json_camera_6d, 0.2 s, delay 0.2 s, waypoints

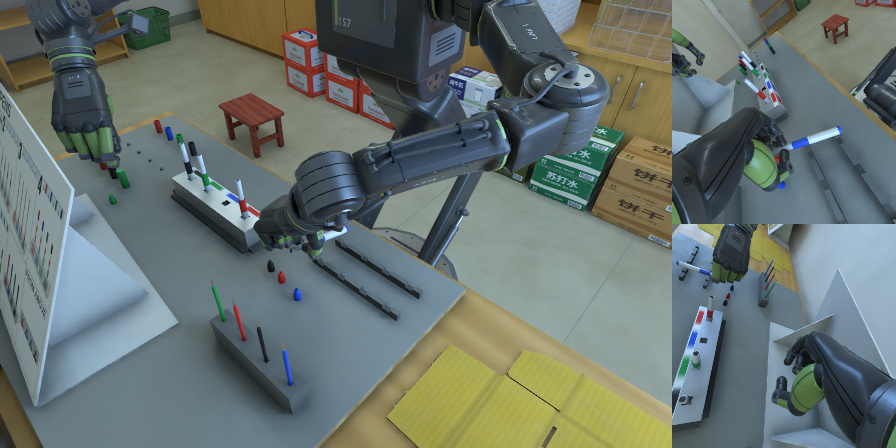R -345 -100 699, 4 75 66, 32 62 -72, 9, tips 18 30 106, 18 65 107, 6 43 74, -10 40 66, -22 39 60. L -53 40 687, 9 70 71, 72 44 -53, 0, tips 17 -36 106, 19 -54 108, 7 -44 63, -10 -42 56, -22 -42 51. Base. Camera 1361, -3 -75 -66
{"right": {"position": [-0.345, -0.100, 0.699], "rotation": [0.947, -0.237, 0.215, 0.318, 0.619, -0.718], "gripper": 0.009, "thumb": [0.018, 0.030, 0.106], "index": [0.018, 0.065, 0.107], "middle": [0.006, 0.043, 0.074], "ring": [-0.010, 0.040, 0.066], "little": [-0.022, 0.039, 0.060]}, "left": {"position": [-0.053, 0.040, 0.687], "rotation": [0.687, -0.562, 0.460, 0.720, 0.445, -0.533], "gripper": 0.000, "thumb": [0.017, -0.036, 0.106], "index": [0.019, -0.054, 0.108], "middle": [0.007, -0.044, 0.063], "ring": [-0.010, -0.042, 0.056], "little": [-0.022, -0.042, 0.051]}, "base": [0.000, 0.000, 0.000]}

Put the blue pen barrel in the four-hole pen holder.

{"right": {"position": [-0.345, -0.100, 0.700], "rotation": [0.952, -0.226, 0.206, 0.304, 0.623, -0.721], "gripper": 0.009, "thumb": [0.018, 0.029, 0.106], "index": [0.018, 0.065, 0.107], "middle": [0.006, 0.043, 0.075], "ring": [-0.010, 0.040, 0.065], "little": [-0.020, 0.039, 0.060]}, "left": {"position": [-0.115, -0.049, 0.670], "rotation": [0.663, -0.220, 0.715, 0.717, 0.463, -0.522], "gripper": 0.001, "thumb": [0.018, -0.041, 0.104], "index": [0.020, -0.048, 0.104], "middle": [0.007, -0.045, 0.063], "ring": [-0.011, -0.043, 0.056], "little": [-0.021, -0.042, 0.051]}, "base": [0.001, -0.001, -0.001]}
